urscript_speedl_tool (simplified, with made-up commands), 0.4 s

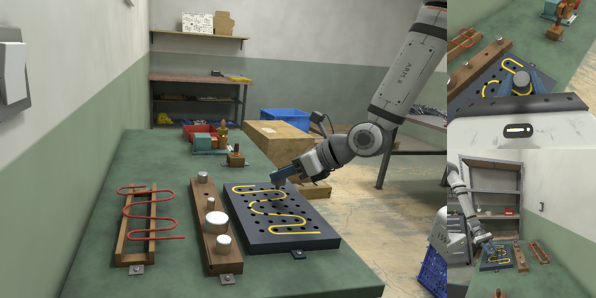R 160 288 677, -65 59 47, 59 0 81, 37. Camera 371, 2 33 95, 100 -7 0

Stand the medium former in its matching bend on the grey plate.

speedl(in_tool([-0.011, 0.003, 0.007, 0.00, 0.00, 0.00]), a=5)
rq_move(255)
